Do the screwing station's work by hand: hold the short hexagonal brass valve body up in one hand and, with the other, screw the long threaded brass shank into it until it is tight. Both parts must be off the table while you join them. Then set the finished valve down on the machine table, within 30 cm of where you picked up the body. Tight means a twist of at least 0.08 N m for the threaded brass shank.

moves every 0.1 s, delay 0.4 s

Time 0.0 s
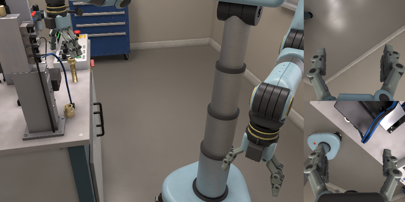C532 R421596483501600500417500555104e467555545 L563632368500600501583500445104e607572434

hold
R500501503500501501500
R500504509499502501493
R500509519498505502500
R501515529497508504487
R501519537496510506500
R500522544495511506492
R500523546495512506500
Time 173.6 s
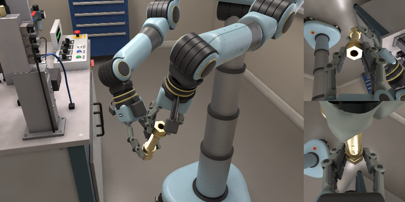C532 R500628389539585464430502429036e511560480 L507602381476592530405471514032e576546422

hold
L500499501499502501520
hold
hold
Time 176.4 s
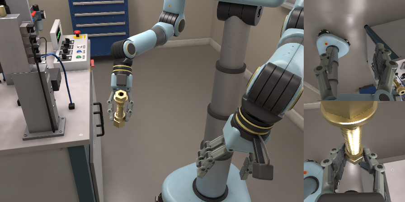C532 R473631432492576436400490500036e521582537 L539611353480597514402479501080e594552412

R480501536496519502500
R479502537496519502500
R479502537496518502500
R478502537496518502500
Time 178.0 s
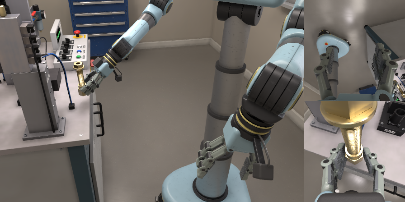C532 R427639495429560464453497588036e508569574 L539611353480597514402479501080e594552412

R485512518499507501500
R492512510500504501500
R497509505
R499505502
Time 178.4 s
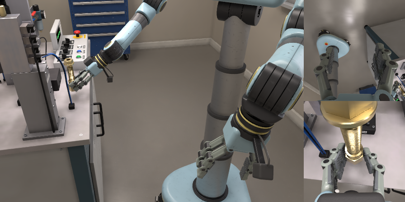C532 R413643510422558477473500596036e502568573 L539611353480597514402479501080e594552412

R501502501
hold
hold
hold
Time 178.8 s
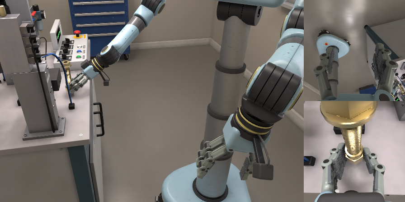C532 R410648513420557481477501597036e502569570 L539611353480597513402479501080e594552412

R500499500
R500500500
R501501500
R501501500
R501502501499501501500
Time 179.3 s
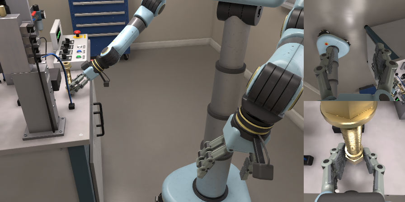C532 R410649513420557481478501597036e502570569 L539611353480597514402479501080e594552412

R501502501
R501502500500500500500
R501501500
R501501501
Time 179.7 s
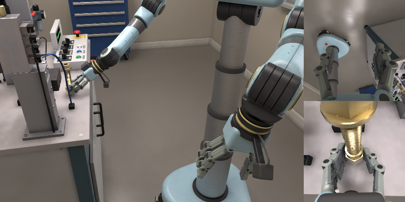C532 R409650513420557481478501598036e502570568 L539611353480597514402479501080e594552412

R501501500
R501498500
hold
hold
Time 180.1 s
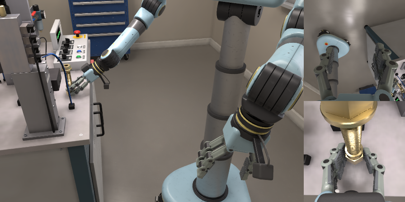C532 R410651513420557481478501598036e502571567 L539611353480597514402479501080e594552412

hold
hold
hold
R500499500500500500514
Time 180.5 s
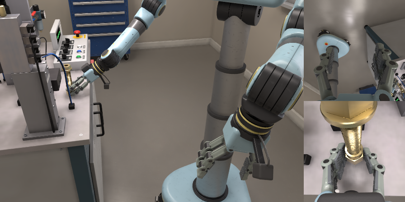C532 R410651513420557481478501598036e502571567 L539611353480597514402479501080e594552412

hold
R501500501
hold
R501500501
R503498501
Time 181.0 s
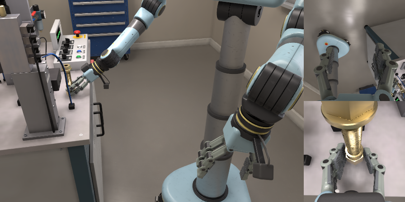C532 R409651513420557481478501598049e502571567 L539611353480597514402479501080e594552412

R506496501500500500503
R510493502
R514490503500500501507
R519486504
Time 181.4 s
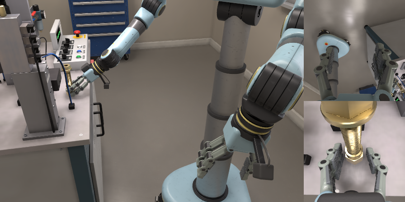C532 R410651513420557481478501598050e502571568 L539611353480597514402479501080e594552412

R524483506500500500506
R528480507
R530479507500500500506
R529480506
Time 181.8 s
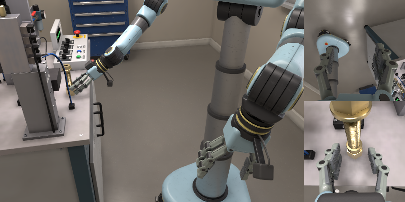C532 R416647515420557481478501598057e506569574 L539611353480597514402479501080e594552412

R525482505
R517487503
R510492502
hold
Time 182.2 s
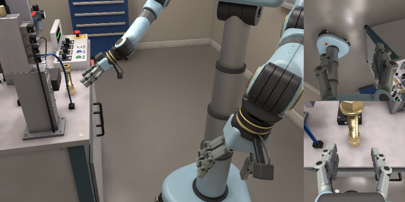C532 R428638518420557481478501598069e511563585 L539611353480597514402479501080e594551412

hold
R500500500
hold
hold
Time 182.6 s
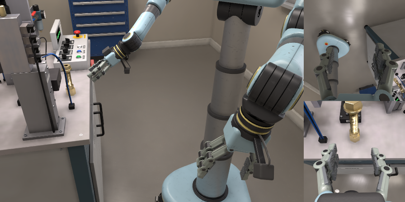C532 R434634519420557481478501598069e513561589 L539611353480597514402479501080e594552412

R501500500
hold
hold
hold
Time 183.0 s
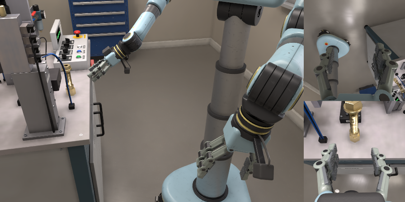C532 R434634519420557481478501598069e513561589 L539611353480597514402479501080e594552412

hold
hold
hold
hold
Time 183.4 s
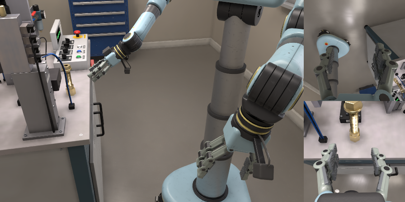C532 R434634519420557481478501598069e514561589 L539611353480597514402479501080e594552412

done
